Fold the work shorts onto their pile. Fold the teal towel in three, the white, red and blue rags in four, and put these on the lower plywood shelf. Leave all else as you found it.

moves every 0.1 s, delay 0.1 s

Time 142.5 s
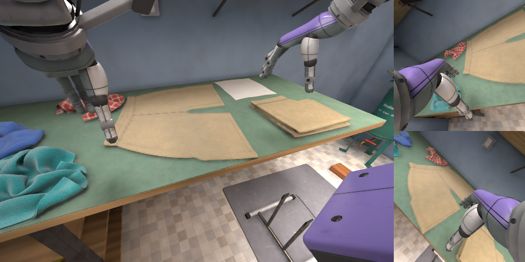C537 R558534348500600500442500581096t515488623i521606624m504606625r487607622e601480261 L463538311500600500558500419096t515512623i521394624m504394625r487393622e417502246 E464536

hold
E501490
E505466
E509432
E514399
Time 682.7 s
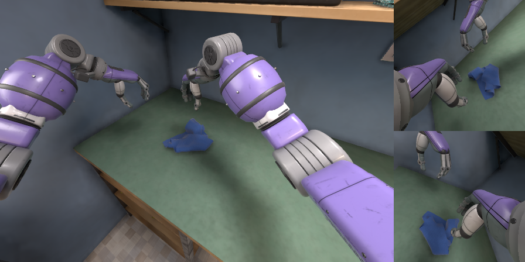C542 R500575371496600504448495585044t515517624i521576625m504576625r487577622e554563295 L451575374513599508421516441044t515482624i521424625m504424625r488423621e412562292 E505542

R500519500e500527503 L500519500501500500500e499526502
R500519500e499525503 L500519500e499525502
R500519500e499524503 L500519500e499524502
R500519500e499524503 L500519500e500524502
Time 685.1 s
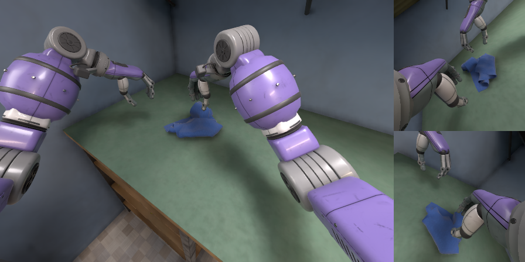C542 R508571364497600506452493588044t515517624i521576625m504576625r487577622e557566290 L460571370514599509418517446044t515482624i521424625m504424625r488423621e417562292 E505542

R523501499500505500500 L524500505500504500500 B500500521
R524501498500505500500 L526500505500504500500 B500500522
R525500497500504500500 L527500505500505500500 B500500523
R526500497499504500500 L527501505500505500500 B500500523
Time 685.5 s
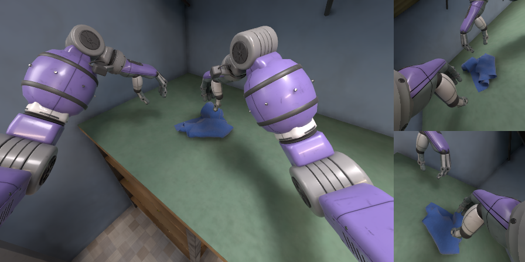C542 R517571363497600507458493590044t515517624i521576625m504576625r487577622e563568288 L469571372515599508415517450044t515482624i521424625m504424625r488423621e423561296 E505542

R525500497499504500500 L526500505500504500500 B500500523
R524500497500505500500 L525500504500504500500 B500500522
R522501497500504499500 L524500503501504500500 B500500521
R521500496500504500500 L523501502501504500500 B500500520
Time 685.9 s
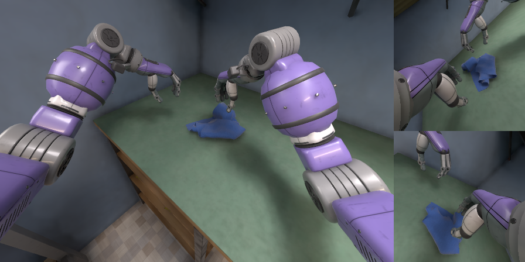C542 R529571361498600507464493593044t515517624i521576625m504576625r487577622e569570286 L482571374515599508411517457044t515482624i521424625m504424625r488423621e432558300 E505542

R519500496500504500500 L520500502500503500500 B500500517
R516500497500503500500 L518499502500503500500 B500500515
R513500498500502500500 L514500501500503500500 B500500512
R510500498 L511501501 B500500510
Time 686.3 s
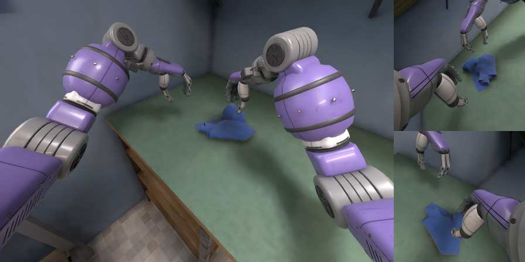C542 R536571360497600507469493595044t515517624i521576625m504576625r487577622e573571284 L490571375516599507409517461044t515482624i521424625m504424625r488423621e437557302 E505542

R507501498500501500500 L507500501500501500500 B500500507
R504501499 L504500500
hold
hold
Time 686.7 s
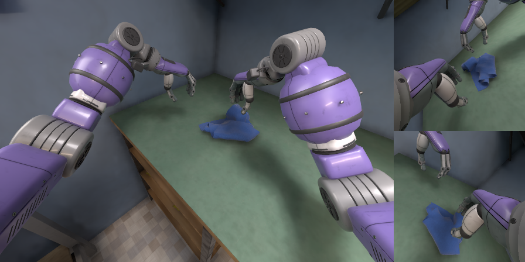C542 R538571359498600507470493595044t515517624i521576625m504576625r487577622e575572283 L492571375516599507409517462044t515482624i521424625m504424625r488423621e439557302 E505542

hold
R498502507496501500500 L500500500
R496505515492502501500
R494508520489502502500
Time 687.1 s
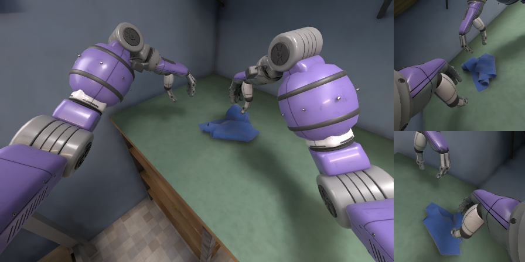C542 R537572361497600503470496595044t515517624i521576625m504576625r487577622e574571284 L492571375516599507409517462044t515482624i521424625m504424625r488423621e438557302 E505542

R493511521488502502500e486476515
R494513520487502501500e488471515
R496515520486503501500
R496517517486503502500
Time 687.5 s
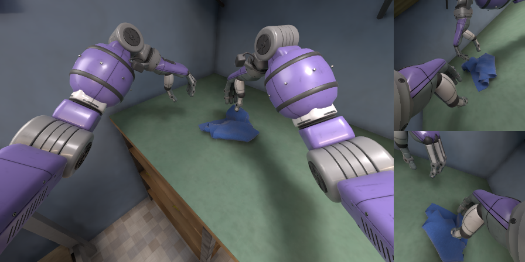C542 R535577369495599484473514595044t515517624i521576625m504576625r487577622e568560291 L492571375516599507409517462044t515482624i521424625m504424625r488423621e438557302 E505542

R496520514486503502500
R498522508490502501500
R499523504495502501500
R500523503498501500500
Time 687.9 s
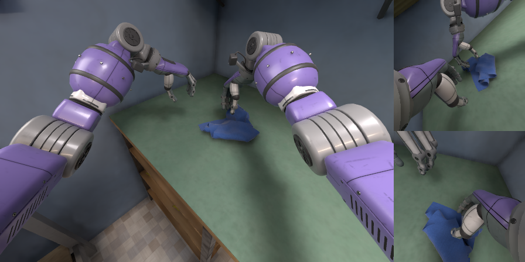C542 R534586373491594467476530592044t515517624i521576625m504576625r487577622e557547296 L492571375516599507409517462044t515482624i521424625m504424625r488423621e439557302 E505542

R501523502
R500521501
R500520501
R500513501
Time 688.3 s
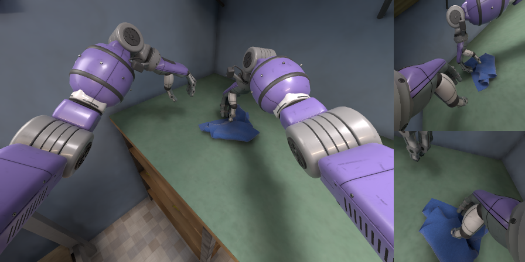C542 R534595374491594466476531592044t515517624i521576625m504576625r487577622e555549296 L492571375516599507409517462044t515482624i521424625m504424625r488423621e438557302 E505542

hold
hold
hold
hold
R499500500501499497500
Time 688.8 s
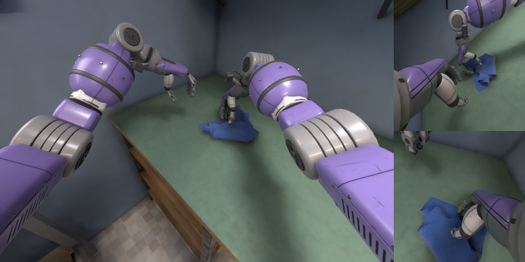C542 R534596374491594466476531592044t515517624i521576625m504576625r487577622e555550296 L492571375516599507409517462044t515482624i521424625m504424625r488423621e438557302 E505542

R499501500501498495500
R498502499501498493500
R498502499502497492500
R498502499502497491500
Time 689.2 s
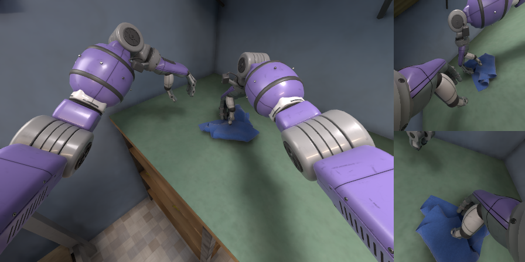C542 R533597374501595468476532592044t515517624i521576625m504576625r487577622e554551296 L492571375516599507409517462044t515482624i521424625m504424625r488423621e439557302 E505542

R499502500502497491500
R499502498502497493500
R499503496501498495500
R501503494
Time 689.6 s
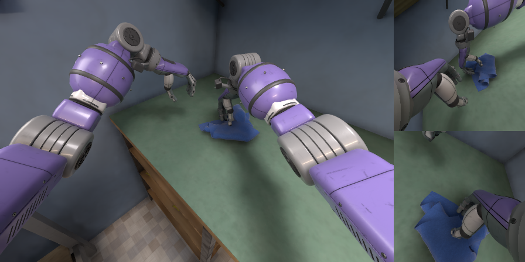C542 R533598373512595470476532592044t515517624i521576625m504576625r487577622e553553295 L492571375516599507409517462044t515482624i521424625m504424625r488423621e439557302 E505542

R502501493
R503500494
R502500494
R501500494
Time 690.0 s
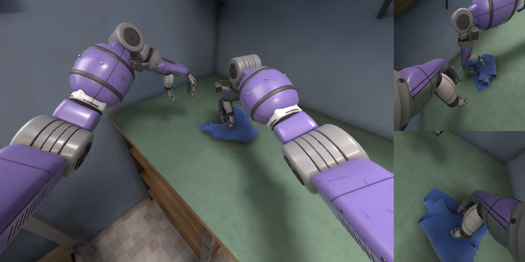C542 R534598371513595470476532592044t515517624i521576625m504576625r487577622e556557294 L492571375516599507409517462044t515482624i521424625m504424625r488423621e438557302 E505542

R501500494
R501500495
R501500496
R501500497
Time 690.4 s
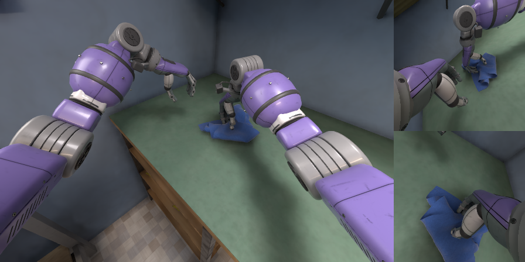C542 R534598368513595470476532592044t515517624i521576625m504576625r487577622e559560292 L492571375516599507409517462044t515482624i521424625m504424625r488423621e438557302 E505542

R501500499
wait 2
Rt500502500i500498500m500498500r500498500
R500501501t500504500m500499500r500494500
Rt500502500m500498500r500497500
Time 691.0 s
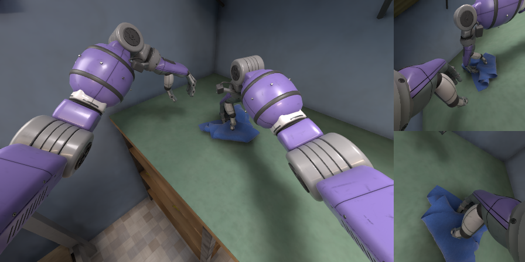C542 R535598368513595470476532592042t515518624i521575625m504575625r487576622e559560292 L492571375516599507409517462044t515482624i521424625m504424625r488423621e438557302 E505542

R499501501t500502500i500499500r500496500
R499501502t500507499i500495499m500497499r500497500
Rt501514498i500492499m500496499
R500500502t501515497i500492499m500495499r500497500
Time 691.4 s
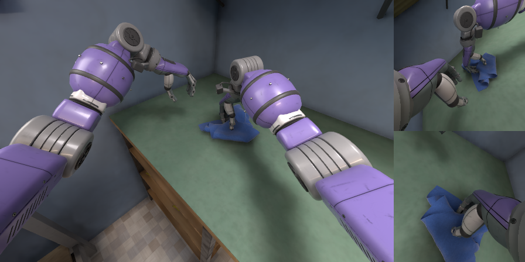C542 R534599369513595470476532592037t515521624i521573625m504574625r487571622e558560293 L492571375516599507409517462044t515482624i521424625m504424625r488423621e438557302 E505542

Rt501511498i500493499m500495500r500497500
R499499502t500507498i500494499m500495499r500496500
Rt500505499i500495499m500496500r500496500
R499499502i500496500m500496500r500496500
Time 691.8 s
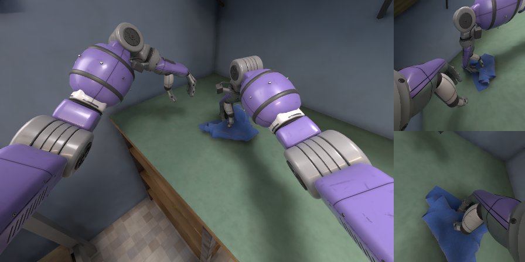C542 R534599370513595470476532592013t516537621i521563624m504567624r488566622e557559293 L492571375516599507409517462044t515482624i521424625m504424625r488423621e438557302 E505542

Rt500503500r500496500
R500499502t500504500i500497500m500497500r500496500
R500500502t500504499i500497499m500497499r500497500
R499500502t500504499i500496499m500496499r500497500
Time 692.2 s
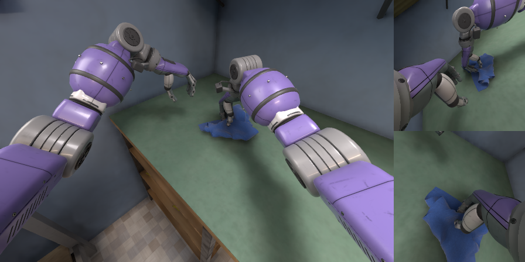C542 R534598370513595470476532592005t516540621i521559624m504563624r488562622e557557294 L492571375516599507409517462044t515482624i521424625m504424625r488423621e438557302 E505542

R499500501t500504499m500497500r500497500
R500499501
R500499502t500504499i499496499m500498500r500498500
hold
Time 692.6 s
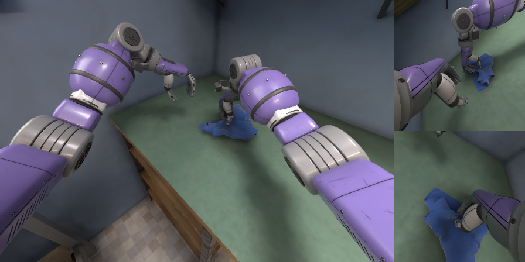C542 R534598371513595470476532592002t516542621i521558623m504560624r488559622e556557294 L492571375516599507409517462044t515482624i521424625m504424625r488423621e438557302 E505542

R499499502t500504499m500498500r500498500
Rt500505499i500495499
R500500501m500498500
Rt500506498r500499500
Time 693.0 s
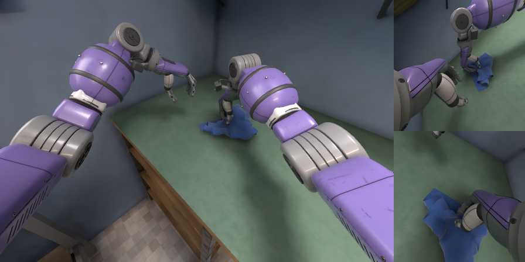C542 R534598371513595470476532592001t516542622i521557624m504558624r488556622e555556294 L492571375516599507409517462044t515482624i521424625m504424625r488423621e439557302 E505542

R500500501i500494499m500497500r500498500
Rm500497499
Rt501507498i500494498
Rt501508498i500493498m500497499r500499500
hold
Rt500509497r500499500
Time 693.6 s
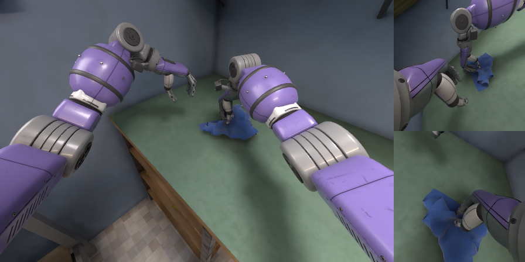C542 R534598372513595470476532592000t516542622i521557625m504557625r488554622e555555294 L492571375516599507409517462044t515482624i521424625m504424625r488423621e438557302 E505542

Ri499492497m500496498r500498500
R500496499501500500500
R500492499502500500500
R500489499503500501500
R500487499504500501500m501496499
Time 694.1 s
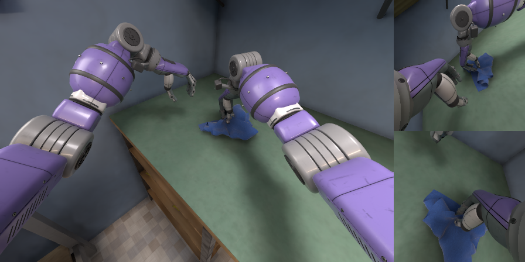C542 R534595372513595473476529593000t516542622i521557625m504557625r488552622e557557294 L492571375516599507409517462044t515482624i521424625m504424625r488423621e439557302 E505542

R501486498505500502500
R501486496506500502500
R502486494506500502500
R502485493505500502500t501510496
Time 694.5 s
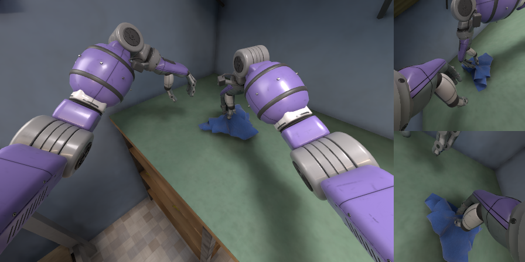C542 R534589370510598481475521595000t516542622i521557625m504557625r488552622e562561292 L492571375516599507409517462044t515482624i521424625m504424625r488423621e438557302 E505542

R502487493505500502500e514506495
R502488493505500502500
R502490493504500502500
R502491493503500502500
